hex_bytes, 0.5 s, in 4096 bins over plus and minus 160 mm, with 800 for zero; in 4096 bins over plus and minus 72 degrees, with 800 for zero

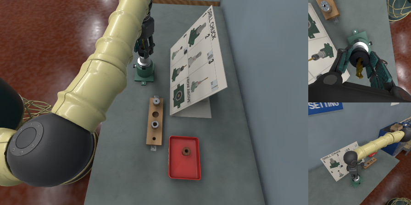R -40 501 514, 0 100 0, -77 0 64, 47. Camera 668, 1 89 45, 100 -1 0

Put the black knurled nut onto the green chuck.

7FD808822800800800AA2
